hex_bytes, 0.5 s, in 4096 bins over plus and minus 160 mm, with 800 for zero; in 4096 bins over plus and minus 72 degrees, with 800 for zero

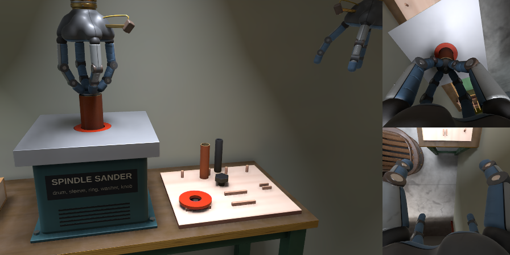R 494 92 982, -11 99 1, 51 5 86, 195, tips 0 -110 179, 109 0 179, 0 109 179, -109 0 179. L -252 142 812, 0 100 0, 58 0 -82, 25, tips 0 20 179, 25 0 180, 0 -25 180, -23 0 180. Base. Camera 475, 1 29 96, 100 -2 0

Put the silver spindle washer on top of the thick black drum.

8008008008008008000008008008008008008008008008008008008008027F87F5800800800C788008F782E9357FB8548036E28516B27FA857800800800
